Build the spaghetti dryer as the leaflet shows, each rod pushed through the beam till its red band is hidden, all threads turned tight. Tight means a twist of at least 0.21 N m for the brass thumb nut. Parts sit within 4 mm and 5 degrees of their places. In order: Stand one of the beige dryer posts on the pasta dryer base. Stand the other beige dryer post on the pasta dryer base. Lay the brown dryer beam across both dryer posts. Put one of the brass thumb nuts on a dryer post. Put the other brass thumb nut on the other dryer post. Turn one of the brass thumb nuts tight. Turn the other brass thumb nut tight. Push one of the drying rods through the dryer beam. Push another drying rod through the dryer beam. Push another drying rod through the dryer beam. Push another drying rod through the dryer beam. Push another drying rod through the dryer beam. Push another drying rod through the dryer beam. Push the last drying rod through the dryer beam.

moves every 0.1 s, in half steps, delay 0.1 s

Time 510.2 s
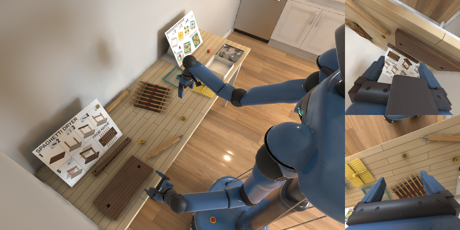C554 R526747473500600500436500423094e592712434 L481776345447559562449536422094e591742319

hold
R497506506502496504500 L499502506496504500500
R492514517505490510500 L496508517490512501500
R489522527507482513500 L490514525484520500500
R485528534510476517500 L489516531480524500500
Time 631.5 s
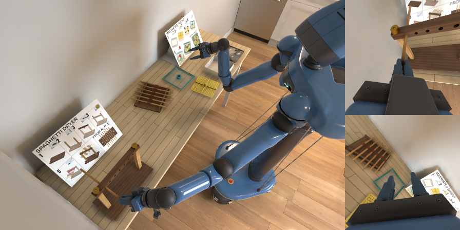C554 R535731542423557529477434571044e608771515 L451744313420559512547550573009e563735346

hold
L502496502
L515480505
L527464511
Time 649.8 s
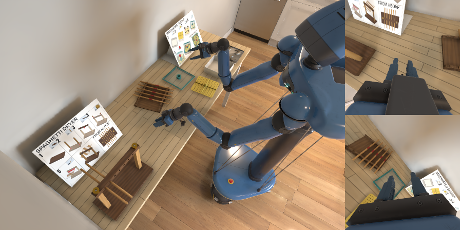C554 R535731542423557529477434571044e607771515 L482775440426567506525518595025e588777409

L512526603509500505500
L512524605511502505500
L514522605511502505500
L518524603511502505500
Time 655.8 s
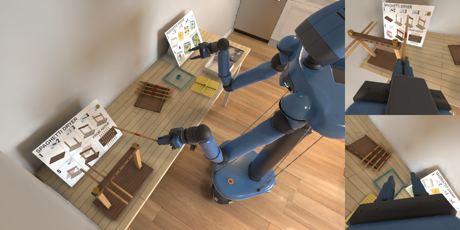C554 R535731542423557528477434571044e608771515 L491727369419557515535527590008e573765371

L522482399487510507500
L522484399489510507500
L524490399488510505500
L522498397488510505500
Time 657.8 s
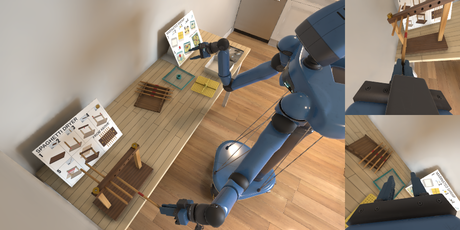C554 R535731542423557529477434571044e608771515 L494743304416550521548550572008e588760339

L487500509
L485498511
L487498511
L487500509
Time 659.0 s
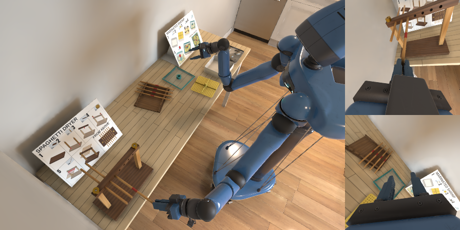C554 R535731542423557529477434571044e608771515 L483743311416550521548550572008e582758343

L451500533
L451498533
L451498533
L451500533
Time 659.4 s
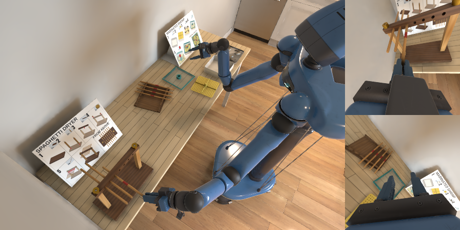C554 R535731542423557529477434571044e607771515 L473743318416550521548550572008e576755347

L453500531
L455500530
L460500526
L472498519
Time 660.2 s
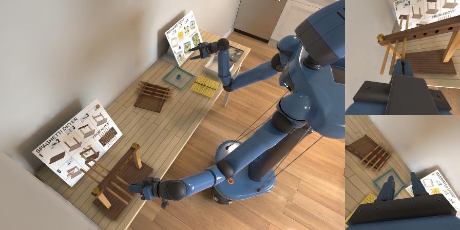C554 R535731542423557529477434571044e607771515 L460744326416551521548550572008e569751351

L502500500500500500510
hold
hold
L500498500
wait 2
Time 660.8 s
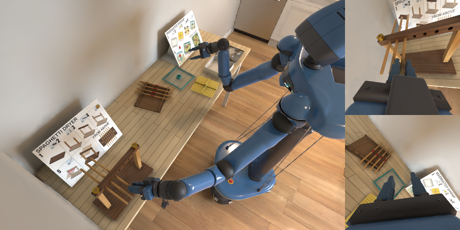C554 R535731542423557529477434571044e607771515 L460744326416551521548550572018e569751351

L508490501
L523472506
L532464521502498498500
L536470545505498493500
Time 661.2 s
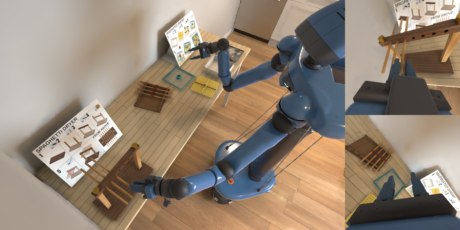C554 R535731542423557529477434571044e607771515 L464739328416551520548549573018e570752351

L531492571507496487500
L521518590508494483500
L514536599510492483500
L512542599510492483500
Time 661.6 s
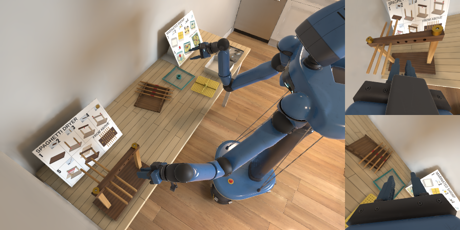C554 R535731542423557529477434571044e608771515 L469742349422560520549538579018e571759361

L513542597510492483507
L515542597511492485500
L517542597509492487500
L517542597509492489500
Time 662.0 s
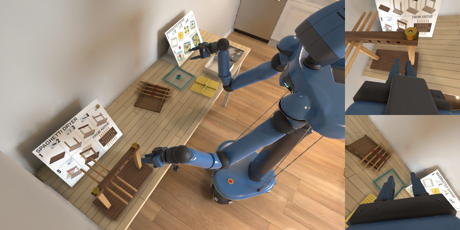C554 R535731542423557529477434571044e607771515 L472751368427566519547528584025e572766373

L518538599509492489500
L518536599509494491500
L518534599509496493500
L518534599511496493500
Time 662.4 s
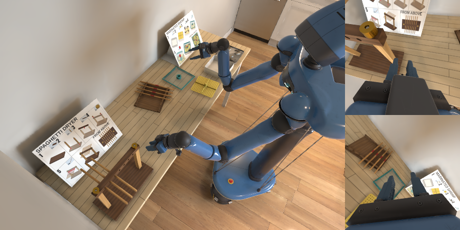C554 R535731542423557529477434571044e607771515 L477760393431569521544517588025e577771384

L518532599511496493500
L518532601512496495500
L516530601512496495500
L514528601512496495500
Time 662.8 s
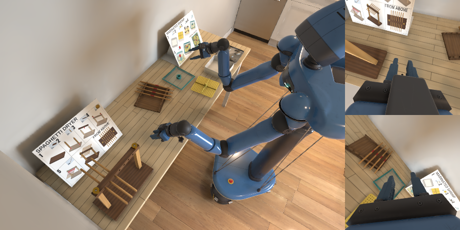C554 R535731542423557529477434571044e607771515 L480766412433570524542509591025e581775394

L512528601512496495500
L512528601514496497500
L512528603514496497500
L510528604514496497500
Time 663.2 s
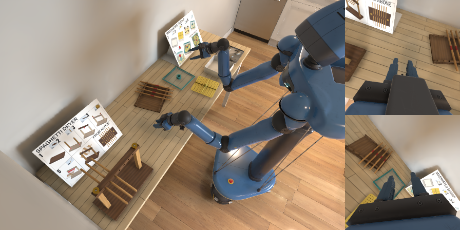C554 R535731542423557529477434571044e607771515 L483774438435570529538497592025e585777403

L510524604514496497500
L512524601514494497500
L512524601516494496500
L514524601516494498500
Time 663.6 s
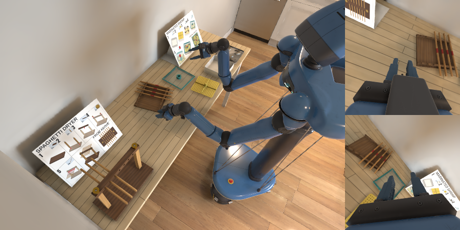C554 R535731542423557529477434571044e607771515 L485779461435568534533486593025e587777411

L516524601514494499500
L520526601514496497500
L524526600516496496500
L526528600516496498500
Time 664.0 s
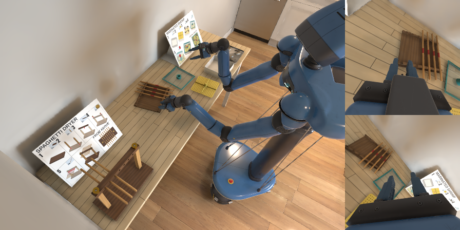C554 R535731542423557529477434571044e607771515 L489785481435566538530477593025e590775419

L527530596514496499500
L531532587512498497500
L527534572510498497500
L519532550508500499500
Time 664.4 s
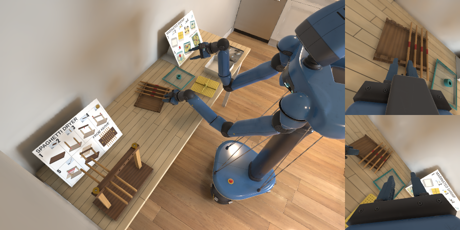C554 R535731542423557529477434571044e607771515 L495792500435564542527468591025e592774426

L513522527
L505510510
hold
hold
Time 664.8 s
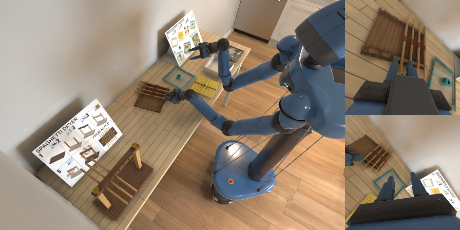C554 R535731542423557529477434571044e607771515 L496795504435563543527466590025e593774427

hold
L503518506
L505536512
L505538514
L503530510
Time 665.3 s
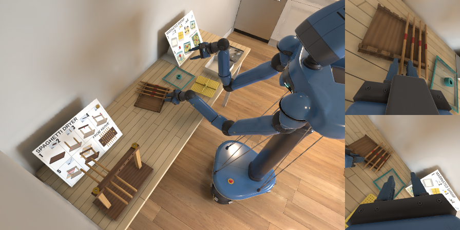C554 R535731542423557529477434571044e608771515 L497800505435563543527466590025e594774427

L503516506
hold
hold
L500498498500500500474
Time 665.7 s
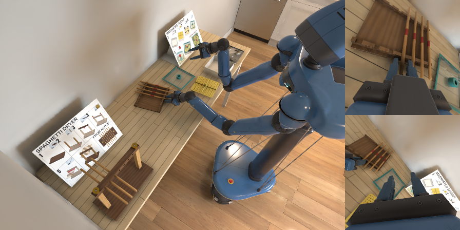C554 R535731542423557529477434571044e607771515 L497803507435563543527466590025e594774428

hold
hold
hold
hold
hold
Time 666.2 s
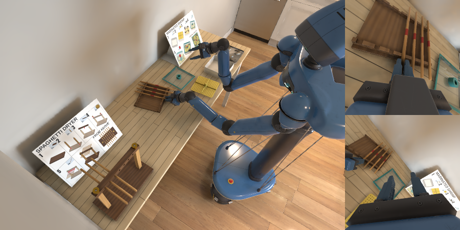C554 R535731542423557529477434571044e607771515 L497803506435563543527466590008e594774427

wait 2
L500486500
L500472496
L490464479500500498500
L482462456498500496500
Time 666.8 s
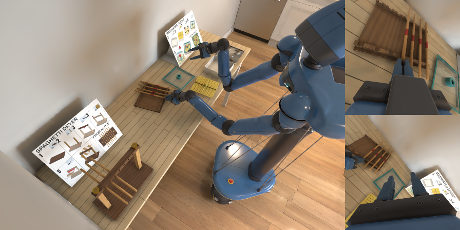C554 R535731542423557529477434571044e607771515 L496797503436564543527466590008e593774427

L476452436497502494500
L475444424495502494500
L476440418496504496500
L480438418496506498500
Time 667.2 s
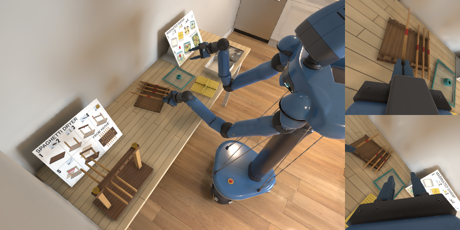C554 R535731542423557529477434571044e607771515 L490785486439567543528468590008e589774421

L484436417496510500500
L488436417496510500500
L494436414494510503500
L496436414494512505500
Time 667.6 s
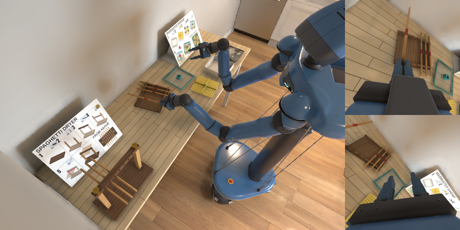C554 R535731542423557529477434571044e608771515 L488771468442568545536472589008e585774414

L498436414495514507500
L502436413495514509500
L504438413493512509500
L504438413491512511500
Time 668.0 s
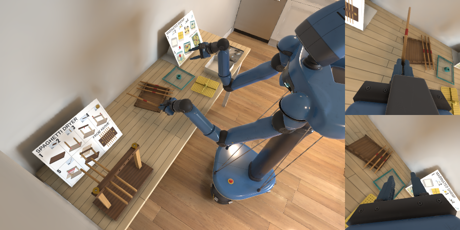C554 R535731542423557529477434571044e608771515 L489759451442566548545477586008e580773406

L503440411491512513500
L505440409491512515500
L505440409490510517500
L503442409490508517500
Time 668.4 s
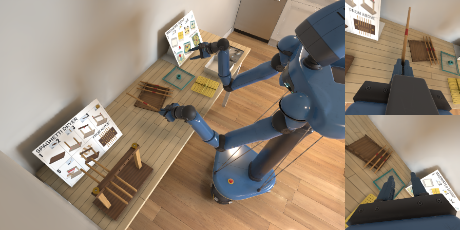C554 R535731542423557529477434571044e608771515 L490746431439563548555489583008e576771397

L503444407488508517500
L505446405488506517500
L505450405488504517500
L505450403486504517500
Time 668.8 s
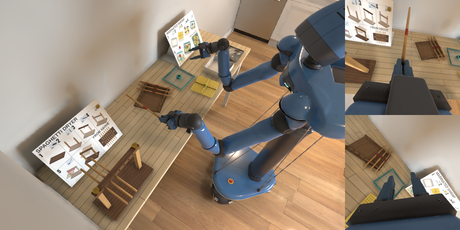C554 R535731542423557529477434571044e608771515 L491734410433559546559504580008e572767386

L505452401484504518500
L505454401484502518500
L507458401486500517500
L508462399485498515500
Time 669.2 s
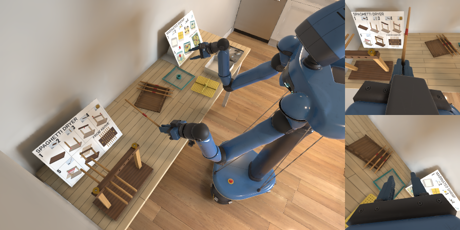C554 R535731542423557529477434571044e608771515 L492723385426554540559524577008e570763373

L508468397483496514500
L510472395483496514500
L512478392483496512500
L512486392485496510500
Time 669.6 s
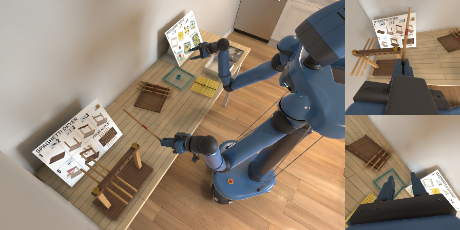C554 R535731542423557528477434571044e608771515 L494718364420552532554537575008e571760360

L514496392485494508500
L516508392486494505500
L518520394488494503500
L518530398488494501500
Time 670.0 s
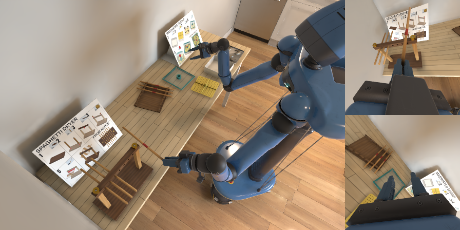C554 R535731542423557529477434571044e607771515 L498720338417551523550548572008e577759349

L519540402490492497500
L521548406492492497500
L521556410494494497500
L518564418495494494500
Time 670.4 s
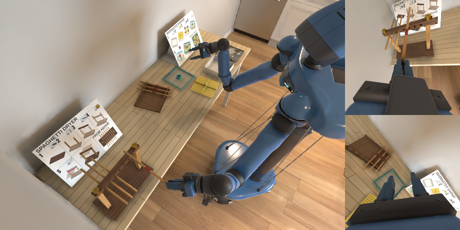C554 R535731542423557529477434571044e607771515 L502732317418555516548551572008e585761343

L512568433495494492500
L501564452497494492500
L484542483
L475516508
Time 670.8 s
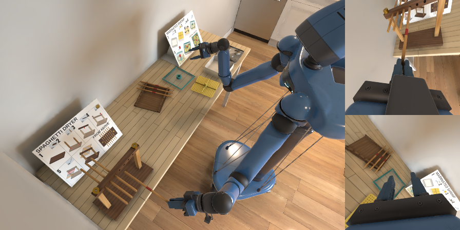C554 R535731542423557529477434571044e607771515 L501743309420558513548550573008e589764343

L481502512
hold
L500498502500500500500
hold
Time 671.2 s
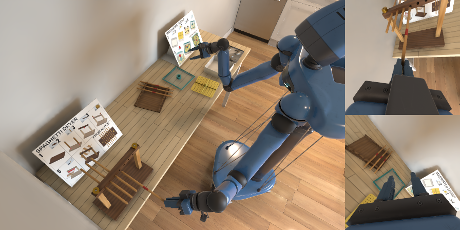C554 R535731542423557529477434571044e607771515 L499743310420558512547550573008e588764344

hold
L494500505
L487500509
L485500511
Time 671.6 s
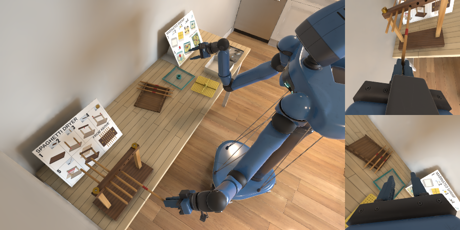C554 R535731542423557529477434571044e608771515 L497743312420558512548550572008e587764344

L487500509
L487500509
L487500509
L493500507
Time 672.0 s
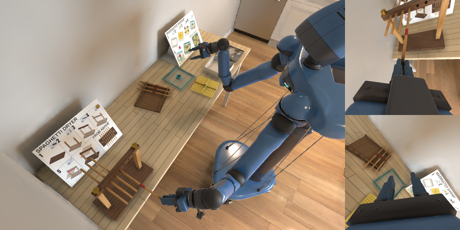C554 R535731542423557529477434571044e607771515 L494744314420558512548550572008e585763346

L498498502
hold
hold
L483500512
L464500524
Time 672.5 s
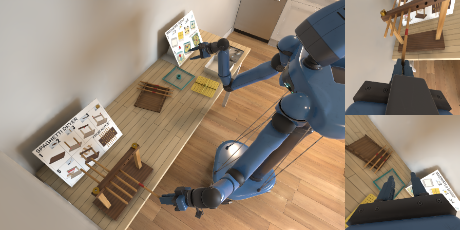C554 R535731542423557529477434571044e607771515 L494743314420558512547550573008e584763346

L453500531
L451500533
L451500533
L451500531
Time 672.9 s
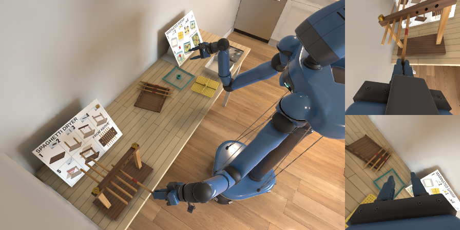C554 R535731542423557529477434571044e607771515 L483744321420558513548550572008e579761350

L451498531
L453498533
L453498533
L453500531
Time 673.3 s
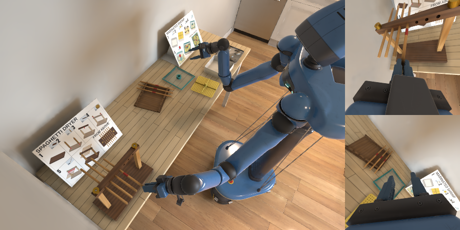C554 R535731542423557529477434571044e608771515 L471744329420559513548550572008e573758354

L460500526
L472500519
L487498511
L496498502
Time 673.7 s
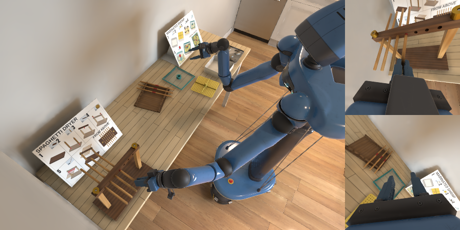C554 R535731542423557529477434571044e608771515 L464744333420558512548550573008e570755356

hold
hold
L502498500500500500510
hold
hold
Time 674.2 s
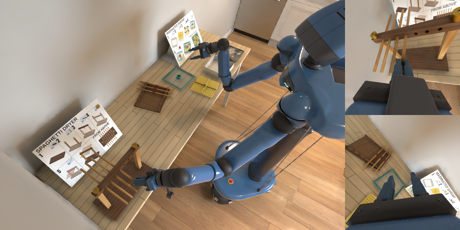C554 R535731542423557529477434571044e608771515 L464744333420559512548550572008e570755356

hold
hold
hold
L502496502
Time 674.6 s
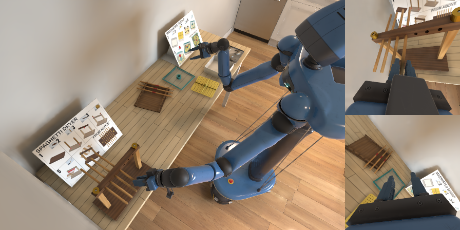C554 R535731542423557529477434571044e607771515 L464744333420558512548550573018e570755356

L515482505
L527466511
L534466535504500498500
L534476561509500493500
